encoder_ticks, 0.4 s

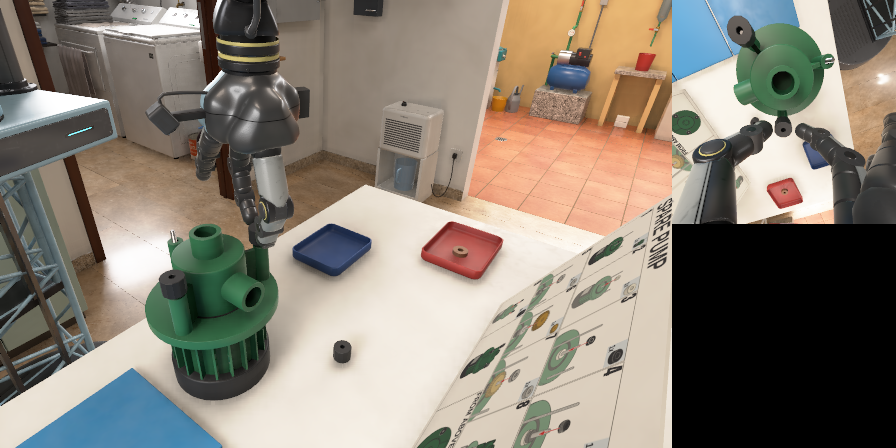R joints 51 44 67 109 -45 61 -105, 659 -28 212, -4 3 -100, -77 63 5, 30, tips 0 -28 176, 30 125 157, 0 26 178, -30 125 156. Torso joints 565. Base. Camera 896 -412 467, -29 81 -51, 94 35 3
2631,2553,2811,3290,1537,2747,849,30,0,-28,176,30,125,157,0,26,178,-30,125,156,565,0,0,2048

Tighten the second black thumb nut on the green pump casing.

2633,2565,2822,3289,1523,2758,782,30,0,-28,176,30,124,157,0,26,178,-30,124,156,565,0,0,2048
